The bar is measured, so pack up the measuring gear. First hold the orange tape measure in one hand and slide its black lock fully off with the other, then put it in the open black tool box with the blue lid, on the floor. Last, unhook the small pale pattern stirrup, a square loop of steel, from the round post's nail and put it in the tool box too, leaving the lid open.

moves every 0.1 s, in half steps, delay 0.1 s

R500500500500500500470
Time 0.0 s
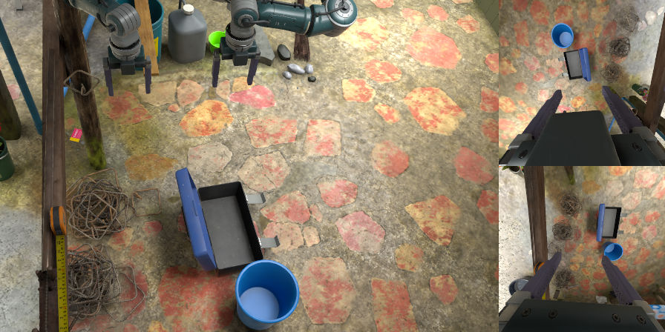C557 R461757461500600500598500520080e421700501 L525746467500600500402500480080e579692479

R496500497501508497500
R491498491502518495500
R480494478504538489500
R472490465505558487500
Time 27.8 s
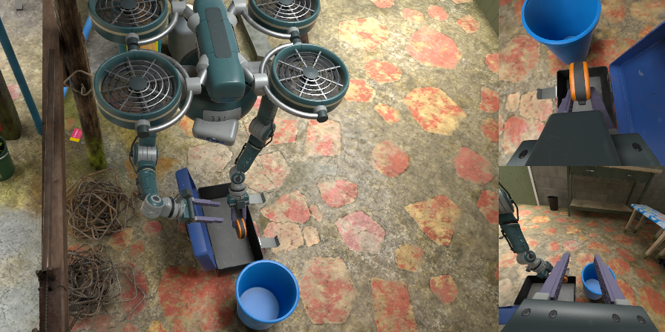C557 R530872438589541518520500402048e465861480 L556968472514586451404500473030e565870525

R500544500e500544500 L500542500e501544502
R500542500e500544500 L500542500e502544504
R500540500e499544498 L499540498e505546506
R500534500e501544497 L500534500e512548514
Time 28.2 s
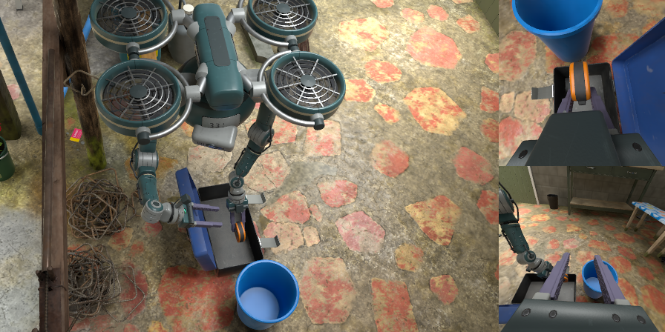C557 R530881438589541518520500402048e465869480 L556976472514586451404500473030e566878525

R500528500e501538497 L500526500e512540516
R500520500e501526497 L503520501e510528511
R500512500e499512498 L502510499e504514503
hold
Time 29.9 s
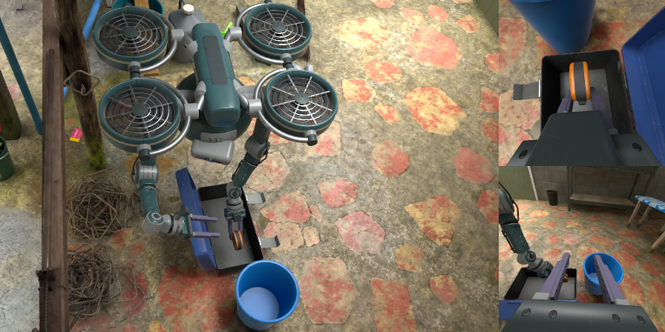C557 R530902438589541518520500402048e465890480 L556997472514586451404500473030e565899525

R500546500e500546500 L503546501e501546502
R500548500e500546500 L500546500e499546498
R500544500e500546500 L499544498e503546501
R500544500e500544500 L499542498e501546502
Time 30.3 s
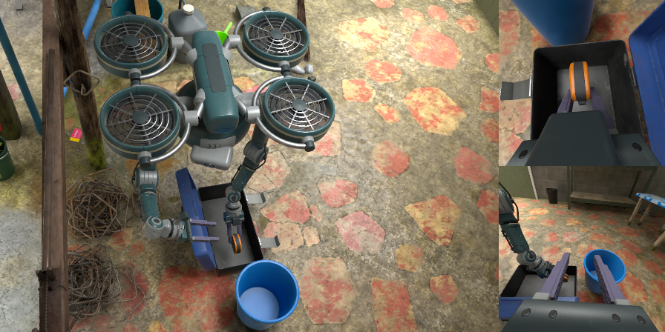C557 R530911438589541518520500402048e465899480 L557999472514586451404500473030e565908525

R502544499e500544500 L500544500e500546500
R502546499e500544500 L501546502e497546499
R500544500e500544500 L500544500e500546500
R500542500e500544500 L499542498e504546504
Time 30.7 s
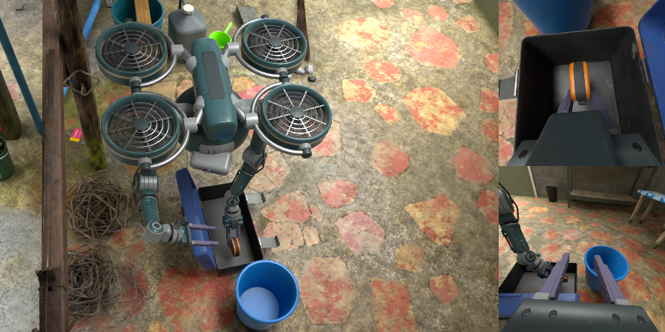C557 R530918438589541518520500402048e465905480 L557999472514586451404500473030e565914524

R499544498e500546500 L499542498e504546503
R500544500e500544500 L500544500e502546504
R500544500e500546500 L500544500e502546504
R500538500e499546498 L500538500e510548511
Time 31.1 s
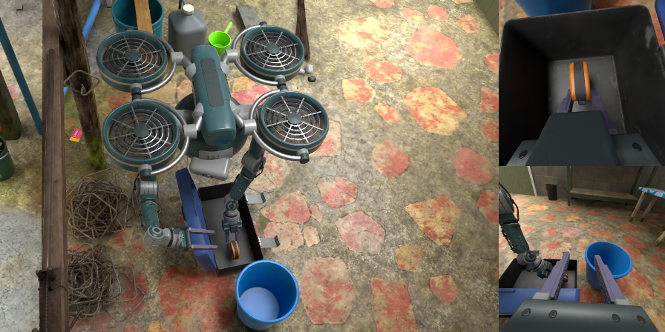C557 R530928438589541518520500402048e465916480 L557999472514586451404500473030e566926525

R500528500e500538496 L500528500e515544517
R500516500e501524497 L500516500e512526514
hold
L502498499
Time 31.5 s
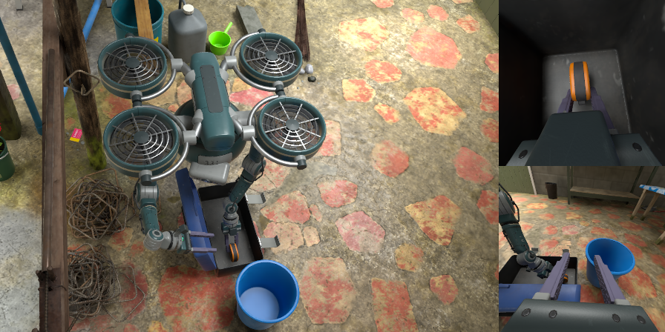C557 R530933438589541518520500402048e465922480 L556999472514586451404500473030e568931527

hold
hold
hold
L500504500
L500506500500500500520
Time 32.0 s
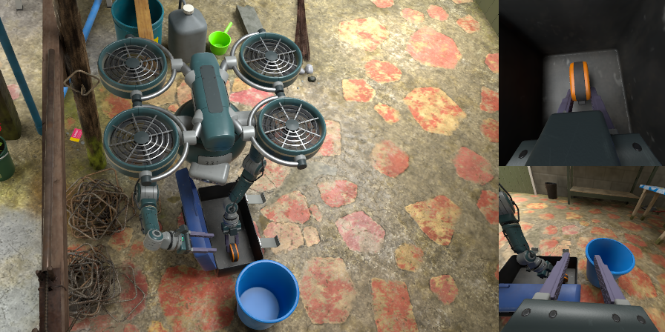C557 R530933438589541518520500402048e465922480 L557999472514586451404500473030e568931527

hold
hold
hold
hold
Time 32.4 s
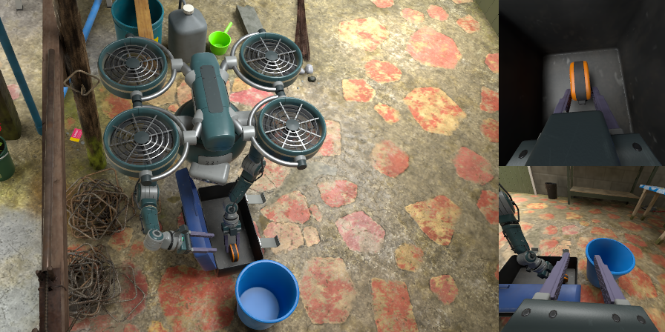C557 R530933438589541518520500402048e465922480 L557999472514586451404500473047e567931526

hold
hold
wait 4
L500502500
hold
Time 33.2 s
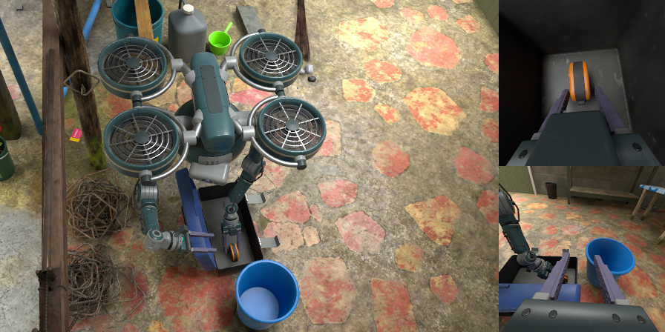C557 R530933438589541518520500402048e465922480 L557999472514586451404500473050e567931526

L500502500
hold
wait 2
L500498500
R500494500e499492498 L500494500e497494499
